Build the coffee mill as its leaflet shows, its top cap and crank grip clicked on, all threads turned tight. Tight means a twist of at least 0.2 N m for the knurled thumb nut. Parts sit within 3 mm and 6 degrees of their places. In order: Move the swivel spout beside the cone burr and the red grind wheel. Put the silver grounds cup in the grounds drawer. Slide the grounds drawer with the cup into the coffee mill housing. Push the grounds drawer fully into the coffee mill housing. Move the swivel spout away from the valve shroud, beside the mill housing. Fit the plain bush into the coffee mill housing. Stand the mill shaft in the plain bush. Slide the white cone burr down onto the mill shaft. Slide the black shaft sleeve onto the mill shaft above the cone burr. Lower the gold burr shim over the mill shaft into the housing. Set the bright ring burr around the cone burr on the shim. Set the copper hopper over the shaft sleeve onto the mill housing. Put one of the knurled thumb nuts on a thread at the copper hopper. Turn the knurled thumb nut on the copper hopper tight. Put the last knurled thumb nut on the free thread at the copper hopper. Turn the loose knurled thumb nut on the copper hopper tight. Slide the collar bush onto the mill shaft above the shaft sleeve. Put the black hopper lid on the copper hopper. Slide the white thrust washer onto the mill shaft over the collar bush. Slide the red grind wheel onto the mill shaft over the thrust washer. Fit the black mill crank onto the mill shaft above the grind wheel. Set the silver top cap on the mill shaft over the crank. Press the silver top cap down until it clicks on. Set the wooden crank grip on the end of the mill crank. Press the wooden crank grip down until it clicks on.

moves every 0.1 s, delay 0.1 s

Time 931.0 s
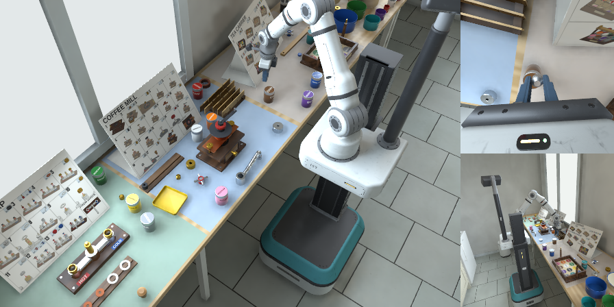C552 R538824612501600499528500596021e569697557

B557500503
B553501504
B549500504
B545500503
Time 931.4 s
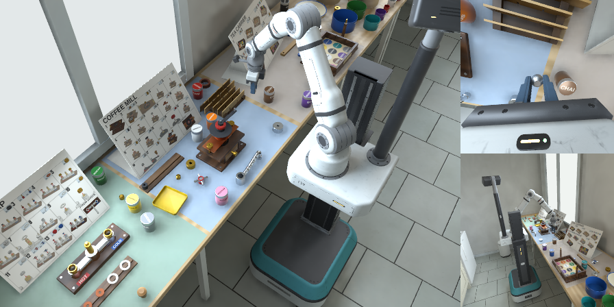C552 R526824595501600499528500596021e559697543

B540500502
B535500502
B529500503
B523500503
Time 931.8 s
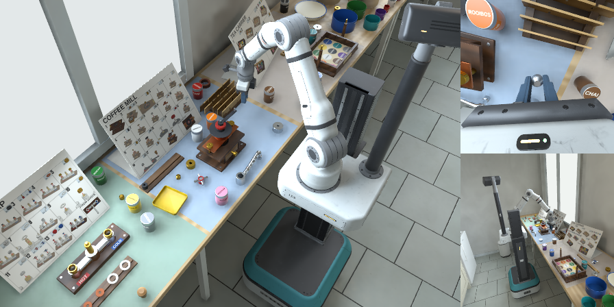C552 R515824580501600500528500596021e547697526

B517500503
B510500503
hold
hold
